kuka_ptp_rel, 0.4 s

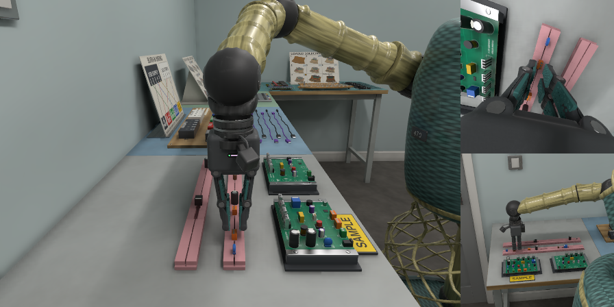R joints 112 -3 69 80 117 73 -11, 700 285 51, 0 0 -100, 100 -7 0, 15. Torso joints 451. Camera 730 772 327, -5 -95 -32, -100 5 -1

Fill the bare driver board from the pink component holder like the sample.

PTP_REL {A1 -0.27, A2 -0.09, A3 -0.16, A4 -0.10, A5 -0.18, A6 -0.19, A7 -0.02}
